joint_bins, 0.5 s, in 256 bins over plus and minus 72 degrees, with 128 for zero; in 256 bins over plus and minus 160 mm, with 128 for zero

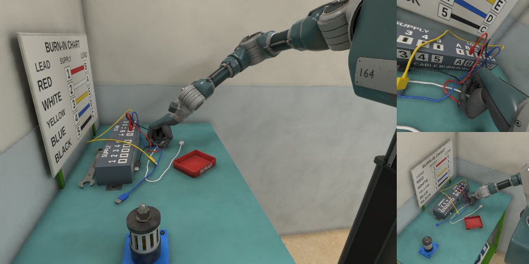R joints 48 73 -81 98 29 -40 92, 521 -380 816, 10 16 -98, 86 -51 1, 0, tips 18 40 106, 20 53 108, 6 45 63, -10 43 56, -22 42 51. Torso joints 740. Base. Camera 516 368 1194, -17 -91 -39, -98 17 4

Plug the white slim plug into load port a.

129 132 131 138 129 116 134 0 127 124 131 127 132 131 128 128 128 128 128 128 128 128 128 128 128 128 128
